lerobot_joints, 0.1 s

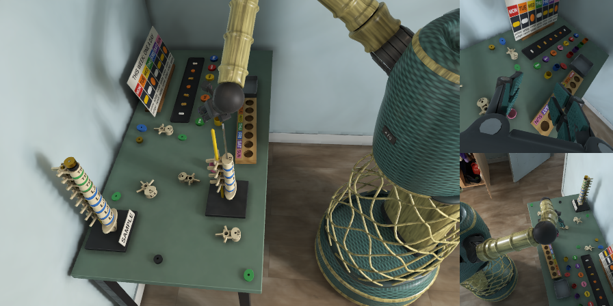R joints 135 33 37 119 -88 -88 147, 663 -309 244, 11 -64 -76, -99 -17 1, 60. Torso joints 567. Base. Camera 800 554 1063, -13 -63 -77, -96 28 -7
{"j1.pos": 135.5, "j2.pos": 33.3, "j3.pos": 36.7, "j4.pos": 118.8, "j5.pos": -88.4, "j6.pos": -88.3, "j7.pos": 147.4, "grip.pos": 53, "t1.pos": 567.0, "forward.pos": 0.0, "left.pos": 0.0, "turn_left.pos": 0.0}

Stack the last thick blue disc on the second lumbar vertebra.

{"j1.pos": 133.1, "j2.pos": 34.5, "j3.pos": 34.6, "j4.pos": 112.4, "j5.pos": -88.4, "j6.pos": -88.3, "j7.pos": 146.4, "grip.pos": 53, "t1.pos": 569.0, "forward.pos": 0.0, "left.pos": 0.0, "turn_left.pos": 0.0}
